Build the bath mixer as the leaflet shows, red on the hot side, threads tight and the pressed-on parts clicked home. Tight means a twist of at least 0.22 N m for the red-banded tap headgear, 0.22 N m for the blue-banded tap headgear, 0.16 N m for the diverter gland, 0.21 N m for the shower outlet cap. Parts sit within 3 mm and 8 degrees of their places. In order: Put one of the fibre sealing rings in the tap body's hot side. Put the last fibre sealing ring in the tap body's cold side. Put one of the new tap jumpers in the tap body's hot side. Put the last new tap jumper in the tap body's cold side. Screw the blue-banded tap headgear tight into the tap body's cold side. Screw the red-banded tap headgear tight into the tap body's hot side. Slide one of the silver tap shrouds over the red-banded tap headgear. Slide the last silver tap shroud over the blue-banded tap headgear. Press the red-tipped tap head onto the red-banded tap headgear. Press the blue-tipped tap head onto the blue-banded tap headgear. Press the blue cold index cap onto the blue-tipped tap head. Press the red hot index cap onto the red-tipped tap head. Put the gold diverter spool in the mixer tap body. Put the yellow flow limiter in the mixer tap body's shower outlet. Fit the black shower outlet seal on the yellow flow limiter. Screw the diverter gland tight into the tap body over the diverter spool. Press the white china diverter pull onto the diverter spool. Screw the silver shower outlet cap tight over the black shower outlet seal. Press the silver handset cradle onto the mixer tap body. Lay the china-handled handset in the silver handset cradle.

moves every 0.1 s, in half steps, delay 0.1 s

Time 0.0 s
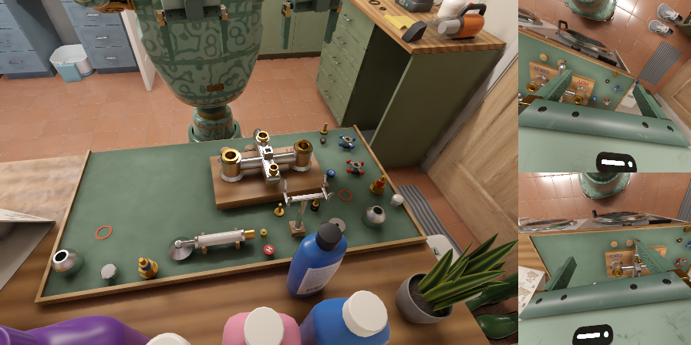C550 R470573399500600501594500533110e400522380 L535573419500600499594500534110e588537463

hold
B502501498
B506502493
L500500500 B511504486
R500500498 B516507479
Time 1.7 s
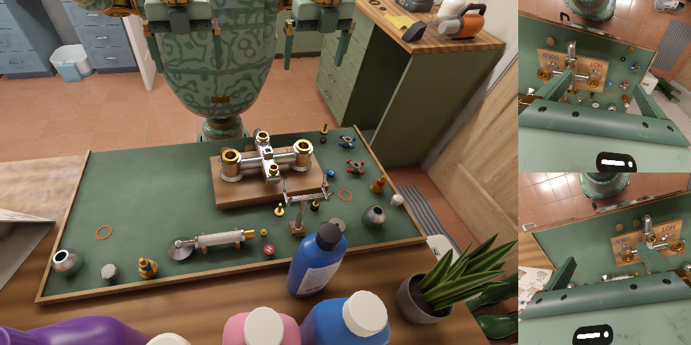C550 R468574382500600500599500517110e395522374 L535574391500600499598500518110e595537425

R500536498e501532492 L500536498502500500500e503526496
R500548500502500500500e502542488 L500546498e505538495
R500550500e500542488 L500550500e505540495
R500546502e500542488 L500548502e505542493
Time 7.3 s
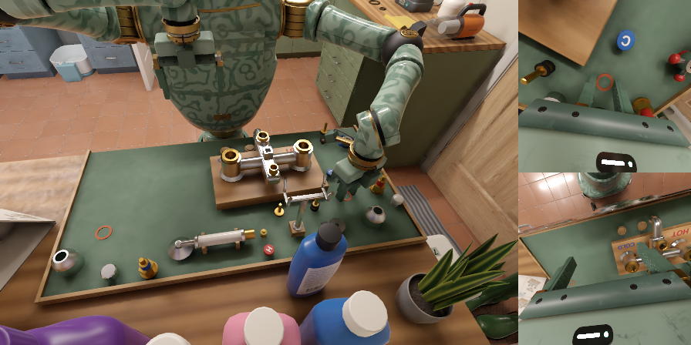C550 R468589382500600501598500517110e396536370 L562634346500600500586500551030e592572411

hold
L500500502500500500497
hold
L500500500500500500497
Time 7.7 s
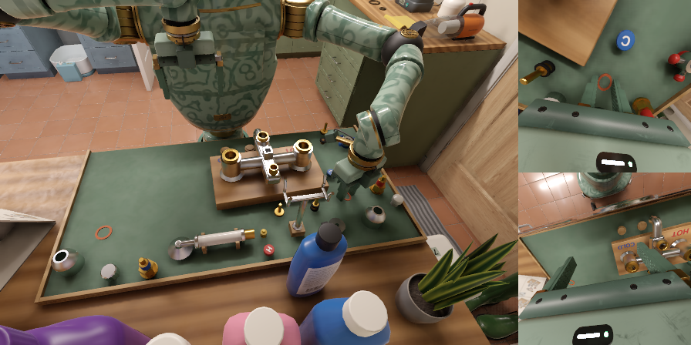C550 R468589382500600501598500517110e396536370 L562634346500600499586500551024e592572411

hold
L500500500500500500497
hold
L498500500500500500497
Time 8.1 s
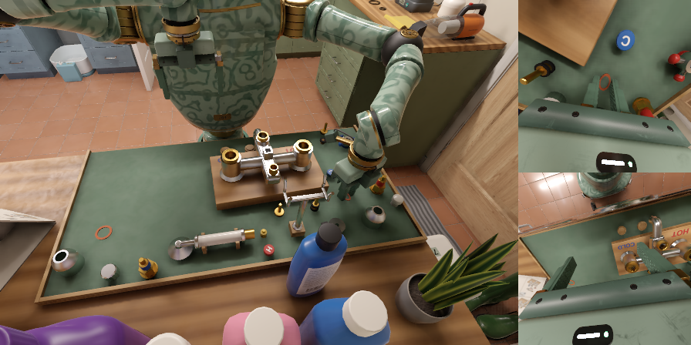C550 R468589382500600501598500517110e396536370 L562634346500600500586500551019e592572411

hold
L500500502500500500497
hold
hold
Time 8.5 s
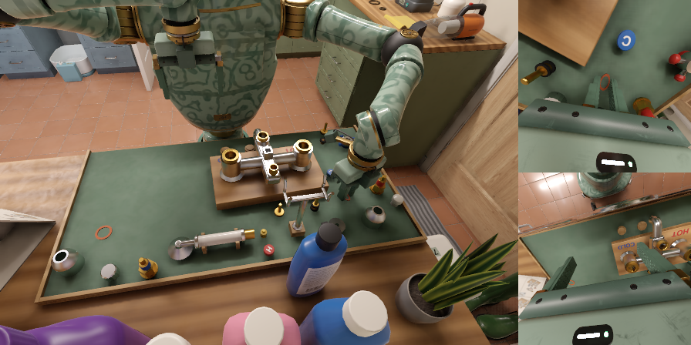C550 R468589382500600501598500517110e396536370 L562634346500600500586500551016e591572411

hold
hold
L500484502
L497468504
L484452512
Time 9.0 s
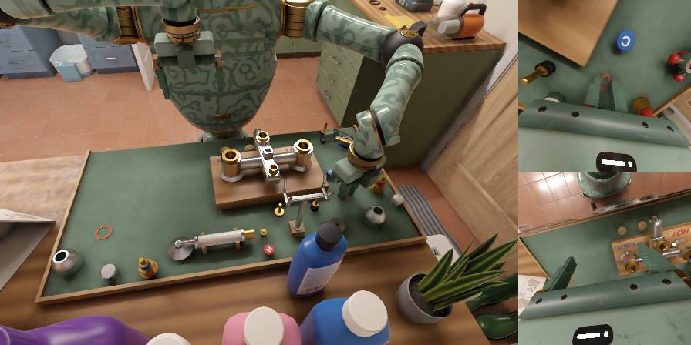C550 R468589382500600501598500517110e396536370 L562632346500600500586500551016e592570411

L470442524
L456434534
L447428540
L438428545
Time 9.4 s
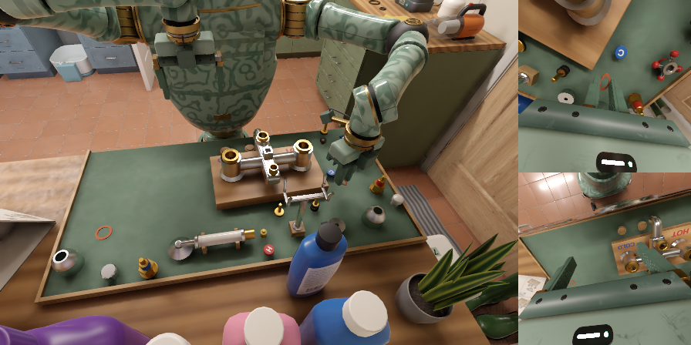C550 R468589382500600501598500517110e396536370 L555619352500600499586500551016e593564413

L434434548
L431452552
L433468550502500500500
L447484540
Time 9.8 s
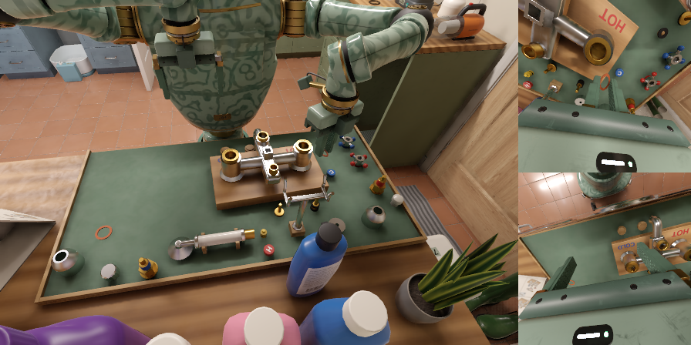C550 R468589382500600501598500517110e396536370 L541607362501600499586500551016e591559412

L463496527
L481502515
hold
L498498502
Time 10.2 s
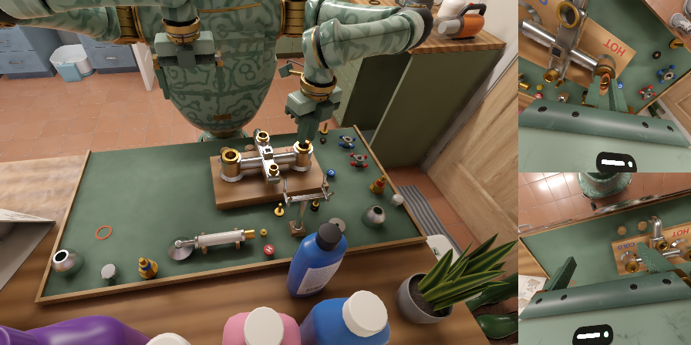C550 R468589382500600501598500517110e396536370 L534606367501600499586500551016e590559410

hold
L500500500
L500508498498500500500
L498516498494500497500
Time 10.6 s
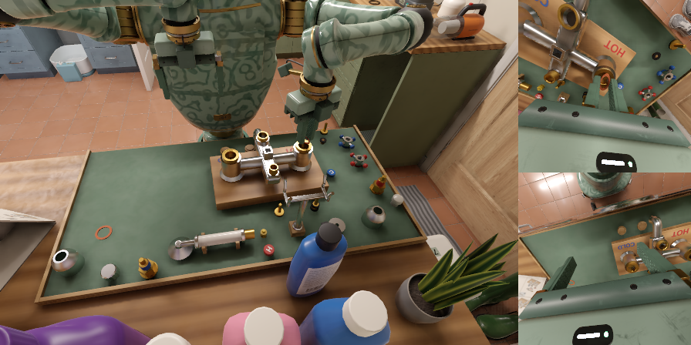C550 R468589382500600501598500517110e396536370 L534607366500600499586500551016e590559410

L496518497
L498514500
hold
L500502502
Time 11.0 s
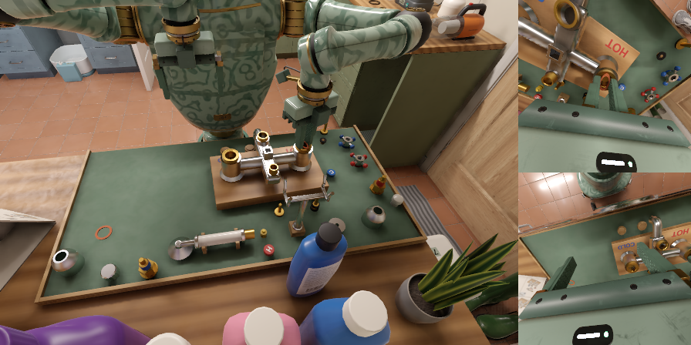C550 R468589382500600501598500517110e396536370 L534610366502600497586500551016e590560410

hold
hold
L500500502500500500527
Le502508500
